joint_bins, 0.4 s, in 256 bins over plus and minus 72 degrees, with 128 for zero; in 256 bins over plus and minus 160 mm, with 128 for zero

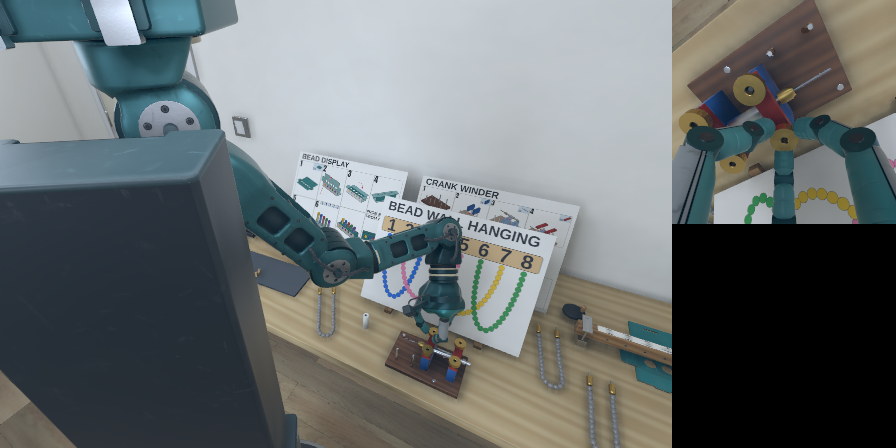R joints 71 28 64 -38 -107 -72, 160 -422 82, 0 0 -100, 100 -9 0, 20, tips 0 -18 152, 16 9 153, -17 10 153. Torso joints 840. Base. Camera -343 -175 738, 83 -4 -56, -7 -100 -3

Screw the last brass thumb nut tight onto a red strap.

126 114 150 123 157 78 44 128 124 129 134 132 130 122 131 130 128 128 128 128
